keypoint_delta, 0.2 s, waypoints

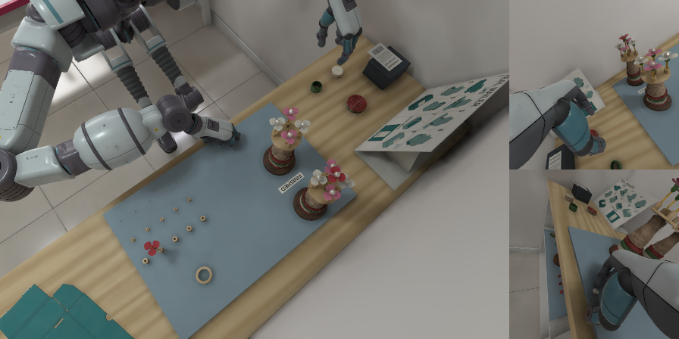R -84 940 447, 0 100 0, 100 0 -2, 13, tips 24 35 133, 26 81 135, 9 54 92. L 246 656 609, -1 100 0, -62 0 79, 36, tips 22 -19 153, 21 -97 155, 9 -54 93. Base. Camera 949, 4 94 35, 100 -4 0

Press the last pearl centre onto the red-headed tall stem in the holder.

R500500500504500500495500500t500500500i500500500m500500500 L500500500497500503503500496t500500500i500500500m500500500 B500500500
